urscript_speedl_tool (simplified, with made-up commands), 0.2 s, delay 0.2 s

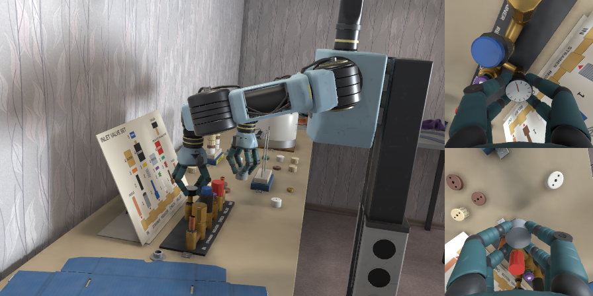R 96 427 1357, 0 100 0, 73 0 -69, 17, tips 19 -17 129, 19 16 130, -19 14 130, -19 -14 130. L -62 445 1195, 1 100 2, -95 1 -30, 18, tips 19 17 129, 19 -18 130, -19 -18 130, -19 18 130. Base. Camera 1348, 2 25 97, 100 -7 0

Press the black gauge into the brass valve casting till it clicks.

right: speedl(in_tool([0.000, 0.000, 0.000, 0.00, 0.00, 0.00]), a=5)
right: rq_move(251)
right: set_thumb([0.000, 0.000, 0.000])
right: set_index([0.000, 0.000, 0.000])
right: set_middle([0.000, 0.000, 0.000])
right: set_ring([0.000, 0.000, 0.000])
left: speedl(in_tool([-0.003, -0.002, 0.025, 0.00, 0.00, 0.00]), a=5)
left: rq_move(248)
left: set_thumb([0.000, 0.000, 0.000])
left: set_index([0.000, 0.000, 0.000])
left: set_middle([0.000, 0.000, 0.000])
left: set_ring([0.000, 0.000, 0.000])
set_base([0.000, 0.000, 0.00])
